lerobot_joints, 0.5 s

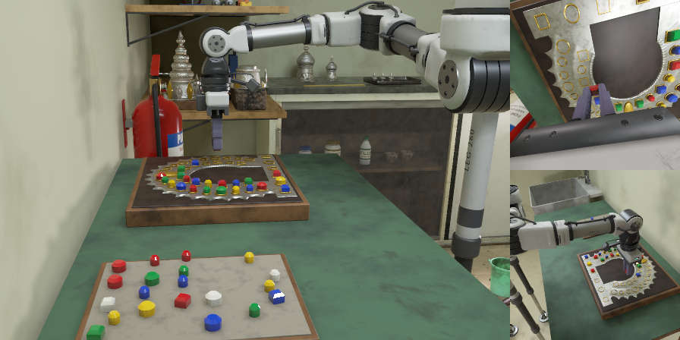R joints 92 103 -96 92 102 -84 1, 619 -395 94, 0 0 -100, 4 100 0, 15. Torso joints 596. Base. Camera 743 753 364, -17 -94 -28, -98 18 1
{"j1.pos": 92.1, "j2.pos": 102.5, "j3.pos": -96.2, "j4.pos": 92.3, "j5.pos": 102.4, "j6.pos": -83.6, "j7.pos": 1.3, "grip.pos": 13, "t1.pos": 595.9, "forward.pos": 0.0, "left.pos": 0.0, "turn_left.pos": 0.0}

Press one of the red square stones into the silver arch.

{"j1.pos": 91.9, "j2.pos": 100.8, "j3.pos": -97.7, "j4.pos": 89.0, "j5.pos": 100.8, "j6.pos": -82.9, "j7.pos": -1.1, "grip.pos": 0, "t1.pos": 596.2, "forward.pos": -0.1, "left.pos": -0.1, "turn_left.pos": 0.0}
